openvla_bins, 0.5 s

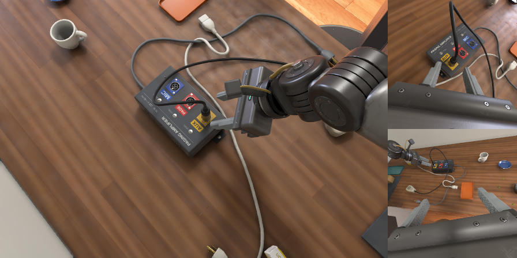R 111 -540 600, -35 84 41, -85 -47 23, 110. L 53 -36 665, -57 10 82, 22 -94 27, 50. Camera 737, -8 -30 -95

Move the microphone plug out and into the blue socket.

128 128 128 128 128 128 255 106 131 157 128 128 128 66
